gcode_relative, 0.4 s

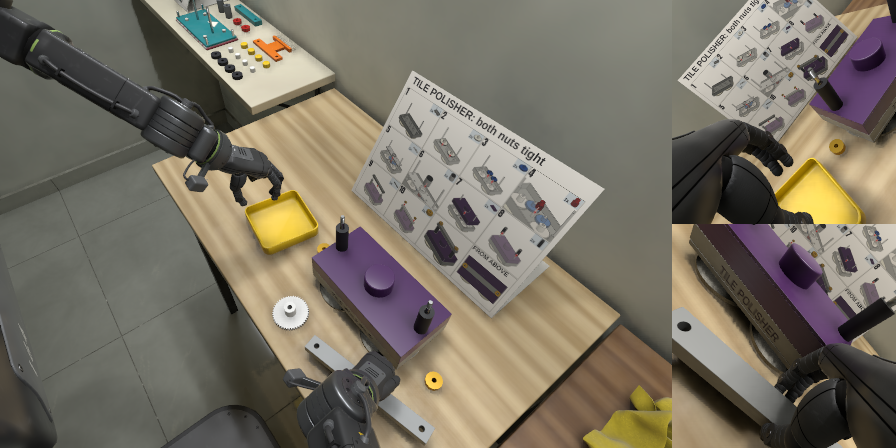R 379 -106 33, -1 -1 -100, 97 25 -1, 23, tips 13 22 104, 20 58 105, 6 58 105, -9 35 47, -18 35 43. L 403 242 171, 0 0 -100, -97 26 0, 43, tips 12 -12 105, 20 -67 105, 5 -67 105, -8 -34 56, -18 -33 50. Base. Camera 213 -239 724, 38 49 -79, 80 -60 0

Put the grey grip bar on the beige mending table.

T1 G91 G1 X-0.6 Y-0.3 Z-7.3 A0.0 B0.0 C0.0 S8.0
T2 G91 G1 X0.3 Y0.4 Z-0.2 A0.0 B0.0 C0.0 S42.8
